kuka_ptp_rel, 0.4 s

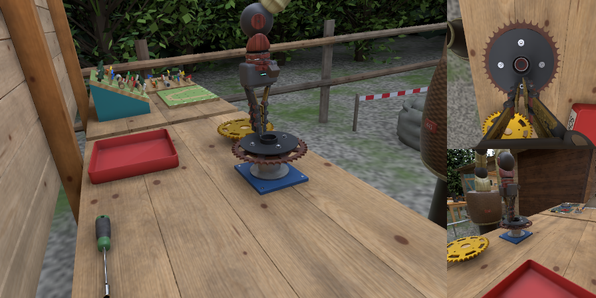R joints -6 38 30 70 0 43 67, 705 73 136, 0 0 -100, 87 49 0, 7. Torso joints 393. Base. Camera 711 877 435, 12 -90 -41, -99 -9 -8

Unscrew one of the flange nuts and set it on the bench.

PTP_REL {A1 -0.52, A2 -1.62, A3 0.14, A4 1.12, A5 0.23, A6 -0.10, A7 1.84}
GRIP(4.7)
